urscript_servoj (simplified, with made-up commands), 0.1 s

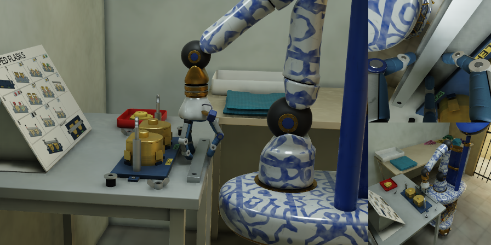R joints 10 -11 8 142 2 51 -1, 291 -2 23, -3 0 -100, 100 -3 -3, 49, tips 0 -34 145, 27 16 145, -27 16 145. Torso joints 361. Base. Camera 222 1305 420, 8 -97 -24, -100 -8 2
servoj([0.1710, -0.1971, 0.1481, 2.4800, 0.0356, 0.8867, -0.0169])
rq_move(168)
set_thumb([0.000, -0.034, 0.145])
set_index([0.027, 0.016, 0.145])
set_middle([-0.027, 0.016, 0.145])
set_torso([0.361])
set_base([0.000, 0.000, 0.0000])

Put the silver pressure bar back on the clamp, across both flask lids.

servoj([0.1711, -0.1982, 0.1477, 2.4806, 0.0360, 0.8864, -0.0173])
rq_move(170)
set_thumb([0.000, -0.035, 0.146])
set_index([0.028, 0.016, 0.146])
set_middle([-0.028, 0.017, 0.146])
